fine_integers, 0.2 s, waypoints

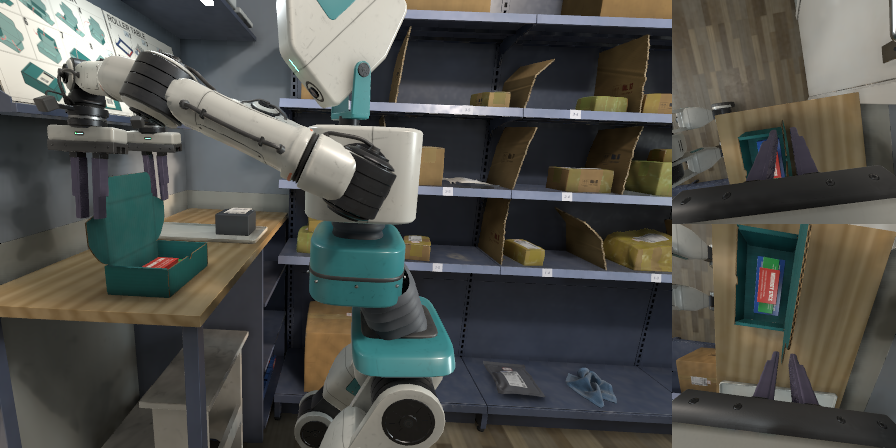R 577 -178 185, 0 -9 -100, 100 0 0, 19. L 575 86 186, 0 9 -100, 100 0 0, 24. Base. Camera 60 782 339, 3 -98 -21, -100 -4 4
57686,-17842,18460,21712,21766,-907,1880,57474,8568,18570,-21745,-21797,-974,2383,0,0,0

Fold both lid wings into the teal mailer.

57745,-17335,16942,21631,21846,-984,1588,57489,8016,16956,-21682,-21863,-998,1929,2,3,1
